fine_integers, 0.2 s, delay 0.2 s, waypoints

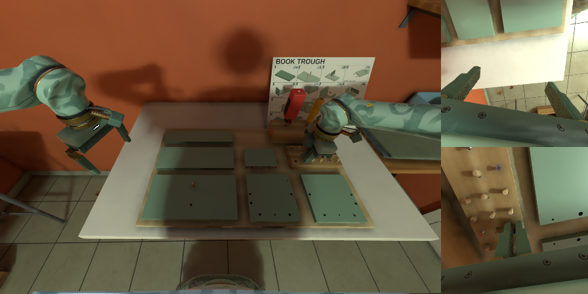R 503 -308 73, 0 1 -100, -100 1 0, 6. L 436 307 185, 0 -1 -100, -94 34 0, 110. Base. Head 0 50. Camera 149 0 555, 64 0 -77, 0 -100 0
50287,-30785,7252,-22060,22251,31,617,43640,30669,18492,17981,-25741,113,11000,0,0,0,26,8722

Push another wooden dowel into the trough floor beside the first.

48218,-25063,11034,-20687,23496,12,0,43596,30666,18483,17971,-25710,189,11000,10,-5,-1,57,8719
